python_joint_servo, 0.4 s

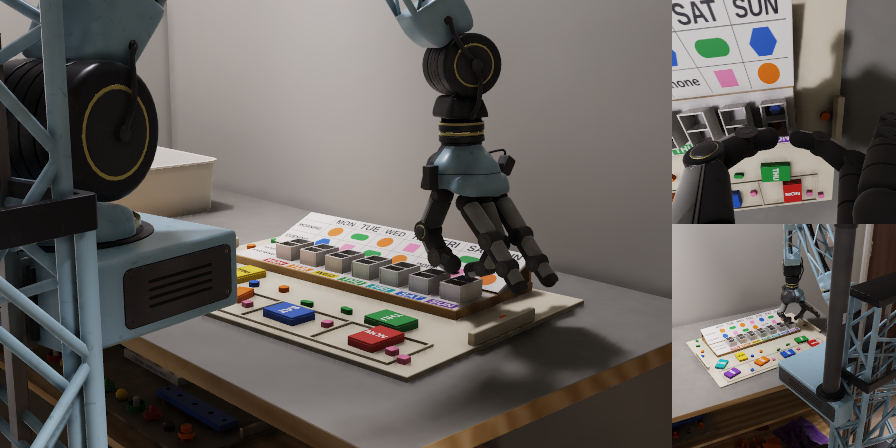R joints -8 30 -28 124 22 31 68, 568 -158 861, 0 -4 -100, -25 -97 4, 13, tips 0 -19 158, 30 122 159, 0 17 160, -30 124 157. Torso joints 451. Camera -504 -773 1199, 77 60 -22, 61 -79 0
arm.servo_j([-0.137, 0.519, -0.495, 2.157, 0.386, 0.544, 1.187])
arm.gripper.move(0.013)
arm.move_thumb(0.000, -0.019, 0.158)
arm.move_index(0.030, 0.122, 0.159)
arm.move_middle(0.000, 0.017, 0.160)
arm.move_ring(-0.030, 0.124, 0.157)
torso.move(0.451)

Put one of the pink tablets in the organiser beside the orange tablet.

arm.servo_j([-0.187, 0.475, -0.652, 2.340, 0.523, 0.489, 1.527])
arm.move_thumb(0.000, -0.020, 0.158)
arm.move_index(0.030, 0.126, 0.155)
